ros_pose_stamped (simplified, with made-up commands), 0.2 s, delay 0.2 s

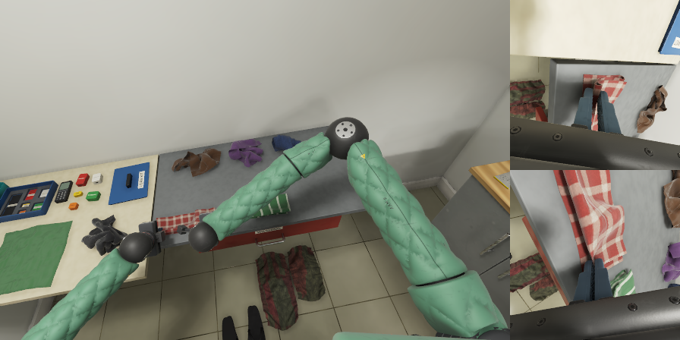R 678 225 782, 64 -10 -76, 76 -11 65, 3. L 707 424 782, 63 -9 -77, 76 -11 64, 9. Base. Camera 145 148 1645, 64 -13 -75, -28 -96 -7
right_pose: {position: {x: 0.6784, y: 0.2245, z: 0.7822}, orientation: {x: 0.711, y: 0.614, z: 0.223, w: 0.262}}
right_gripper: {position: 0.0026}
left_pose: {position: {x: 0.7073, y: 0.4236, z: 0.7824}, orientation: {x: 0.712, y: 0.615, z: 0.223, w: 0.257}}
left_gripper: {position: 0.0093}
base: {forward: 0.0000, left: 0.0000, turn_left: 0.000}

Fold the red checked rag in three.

right_pose: {position: {x: 0.6746, y: 0.2230, z: 0.7888}, orientation: {x: 0.710, y: 0.614, z: 0.220, w: 0.264}}
right_gripper: {position: 0.0243}
left_pose: {position: {x: 0.7036, y: 0.4232, z: 0.7883}, orientation: {x: 0.709, y: 0.617, z: 0.223, w: 0.257}}
left_gripper: {position: 0.0196}
base: {forward: 0.0000, left: -0.0001, turn_left: -0.001}
